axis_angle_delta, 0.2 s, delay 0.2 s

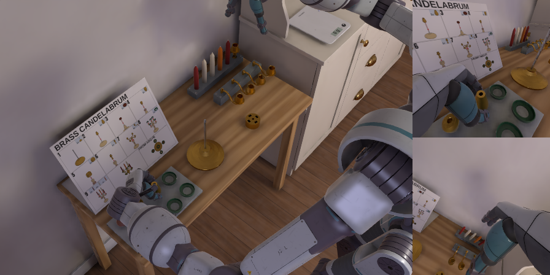R 680 -139 469, 0 0 -100, 100 0 0, 119, tips 21 -14 152, 30 130 154, 6 130 155. L 666 354 27, -20 -47 -86, -92 38 0, 38, tips 22 -29 153, 30 -87 155, 6 -87 154. Base. Camera -68 888 1485, 41 -45 -79, -75 -67 -1

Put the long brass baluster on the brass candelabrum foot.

right position: 0.0 0.0 0.0
left position: 0.0 0.0 0.0; rotation: 0.06 1.00 0.05 0.1; gripper: 3.3; thumb: 0.0 -0.5 -0.1; index: 0.0 0.2 -0.1; middle: 0.0 0.2 0.0
base: 0.0 0.0 0.0
